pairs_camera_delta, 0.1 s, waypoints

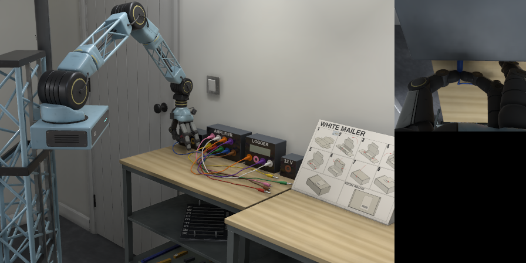R -83 48 2547, -3 97 25, 68 20 -71, 0, tips 0 -12 159, 30 95 176, 0 9 161, -30 95 177. Base. Camera 757, 1 -97 -26

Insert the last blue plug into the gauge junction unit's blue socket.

position x=+9 y=-4 z=+6 rotation rx=+2.5 ry=+2.1 rz=-2.0 grip=+1 thumb thumb_x=+0 thumb_y=+7 thumb_z=-4 index index_x=+0 index_y=+0 index_z=+0 middle middle_x=+0 middle_y=-10 middle_z=-5 ring ring_x=+0 ring_y=+0 ring_z=+0 | base forward=+1 left=+0 turn_left=+0.0
